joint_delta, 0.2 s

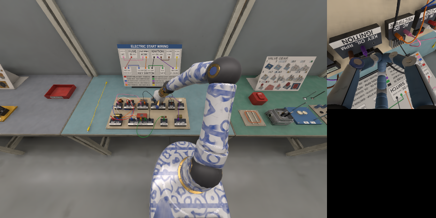R joints 13 40 37 112 -24 9 -16, 557 218 113, 33 40 -86, 55 66 52, 0, tips 0 -7 148, 8 5 144, -6 5 144. Torso joints 576. Base. Head 0 55. Camera 12 151 770, 57 0 -82, 0 -100 0

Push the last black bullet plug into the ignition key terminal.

R491501492499500495504500t500505498i488495492m512495492 B500500500
